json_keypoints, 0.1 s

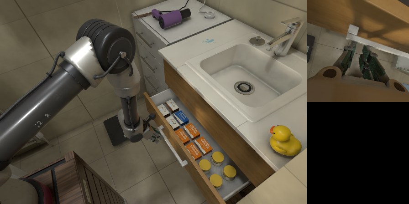R 445 -566 78, -10 -41 -91, -99 0 11, 20. Camera 9 -417 916, 60 -22 -77, -46 -88 -11
{"arm": {"points": [456.5, -517.4, 187.1, 465.2, -566.2, 75.9, 425.0, -566.3, 80.2]}}

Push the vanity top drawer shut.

{"arm": {"points": [456.8, -560.9, 188.5, 465.1, -611.2, 78.0, 425.5, -611.3, 82.3]}}
